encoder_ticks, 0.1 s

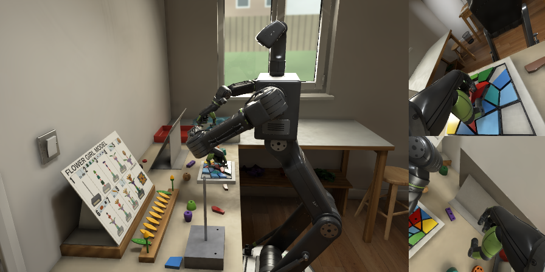R joints 38 85 -49 130 61 -52 33, 396 -299 966, 1 0 -100, 95 32 1, 21, tips 16 21 107, 17 72 108, 6 43 74, -10 40 66, -22 39 60. L joints 57 1 -87 74 95 -79 -86, 300 -103 805, -1 0 -100, 90 43 0, 9, tips 18 -30 107, 18 -63 108, 7 -45 63, -11 -43 56, -22 -42 51. Torso joints 460. Base. Camera 33 1257 1438, 22 -92 -31, -97 -23 -2
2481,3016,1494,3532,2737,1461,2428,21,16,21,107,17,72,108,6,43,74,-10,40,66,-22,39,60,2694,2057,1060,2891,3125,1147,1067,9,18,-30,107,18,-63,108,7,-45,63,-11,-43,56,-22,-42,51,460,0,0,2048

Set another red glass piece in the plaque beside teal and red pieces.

2481,3016,1494,3532,2737,1461,2428,22,17,21,107,17,72,108,6,43,74,-10,40,65,-21,39,59,2689,2055,1058,2882,3122,1150,1059,0,17,-35,104,19,-55,104,7,-45,63,-11,-43,56,-22,-42,51,460,0,0,2048
